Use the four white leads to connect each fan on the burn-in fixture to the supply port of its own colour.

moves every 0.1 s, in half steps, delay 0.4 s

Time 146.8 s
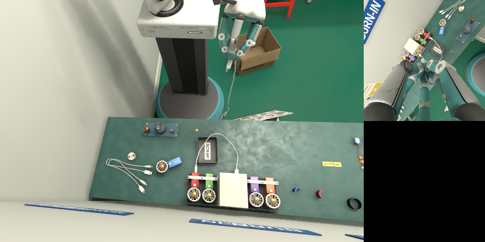C567 R520612340472572437533569565002t500492645i508498646m506507647r494508646l492498646e464521434

hold
hold
hold
R496498499
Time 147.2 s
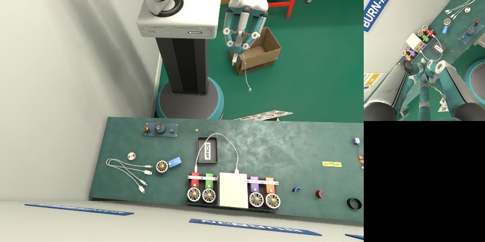C567 R524614346476569432523572565002t500492645i508498646m506507647r494508646l492498646e462521434

R494498498
hold
hold
hold
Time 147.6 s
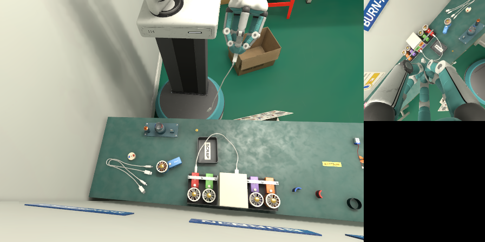C567 R524614345476570432524572565002t500492645i508498646m506507647r494508646l492498646e462521434

hold
hold
hold
hold
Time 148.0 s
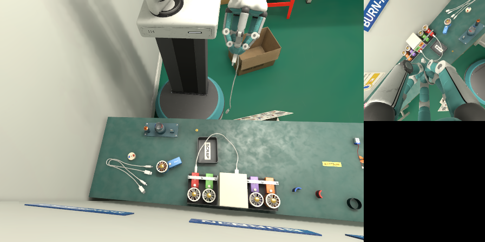C567 R524613345476570432524572565002t500492645i508498646m506507647r494508646l492498646e462521435

hold
hold
hold
hold
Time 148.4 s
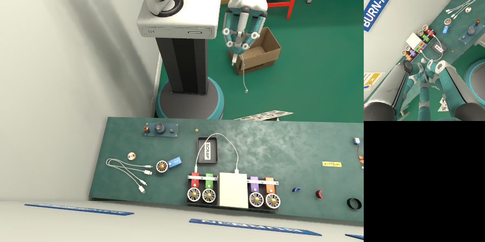C567 R524613345476570432524572565002t500492645i508498646m506507647r494508646l492498646e462521435

hold
hold
hold
hold
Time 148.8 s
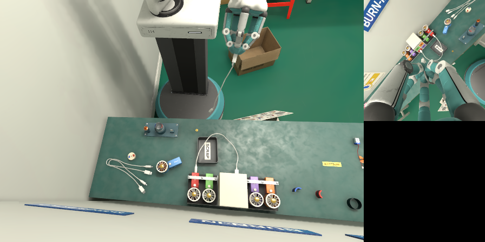C567 R524613345476570432524572565002t500492645i508498646m506507647r494508646l492498646e462521435

hold
hold
hold
hold
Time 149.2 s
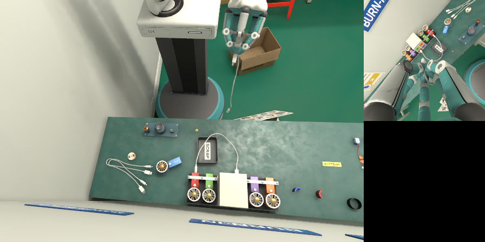C567 R524613345476570432524572565002t500492645i508498646m506507647r494508646l492498646e462521435

hold
hold
hold
hold
